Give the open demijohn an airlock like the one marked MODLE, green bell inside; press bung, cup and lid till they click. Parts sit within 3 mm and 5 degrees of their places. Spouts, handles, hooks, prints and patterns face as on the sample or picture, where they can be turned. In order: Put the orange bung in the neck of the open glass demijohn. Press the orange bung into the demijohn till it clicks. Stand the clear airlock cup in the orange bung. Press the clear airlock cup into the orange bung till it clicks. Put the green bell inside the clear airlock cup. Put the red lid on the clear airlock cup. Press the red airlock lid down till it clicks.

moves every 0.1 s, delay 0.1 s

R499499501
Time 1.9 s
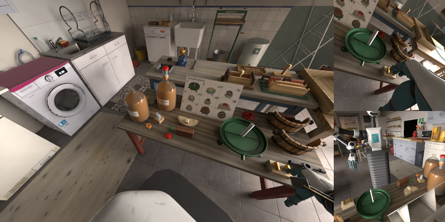C549 R605621266500600500562500578096t515488623i521606624m504606625r487607622l472604602e614528183

hold
Ri501500500r500489501l500498501
Ri502500500m501500500r500458494l502476507
Ri502500500m502500500r502437467l506446496
Rm502500500r503451448l507440468
Rl505463455
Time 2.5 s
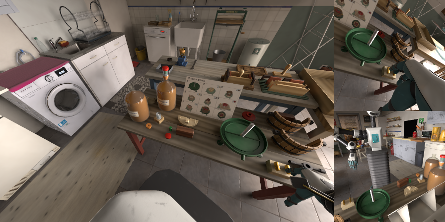C549 R605621266500600500562500578096t515488623i523605624m505606625r489549601l476561605e614528183

Rl501490466
Rl500500486
Rr500500498l500502495
Rr500501496l500501497
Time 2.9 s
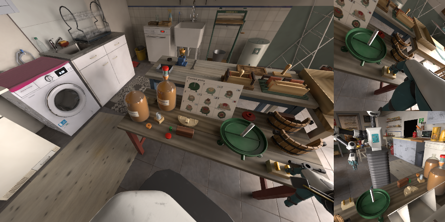C549 R605621266500600500562500578096t515488623i523606624m506606625r490540570l478538563e614528183

R501498500500500499500
R505497499501501498500r500500498
R511496499501502498500r500500499
R516495498502502497500
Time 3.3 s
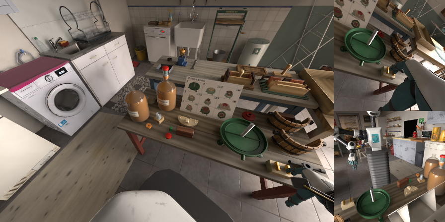C549 R607621266501600501563499578096t515488623i523606624m506606625r490540567l478539560e614530180

R520495497502503496500
R523495494502504495500
R526496493502505495500
R528496491502505495500
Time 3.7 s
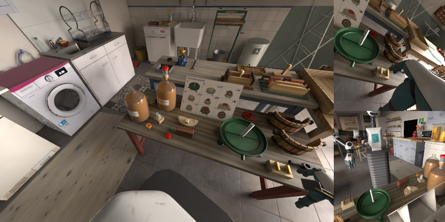C549 R616619264507600503566493575096t515488623i523606624m506606625r490540566l478539560e612538172

R529498488501505496500
R530500486501505496500
R528503485500506496500
R526506484500506497500
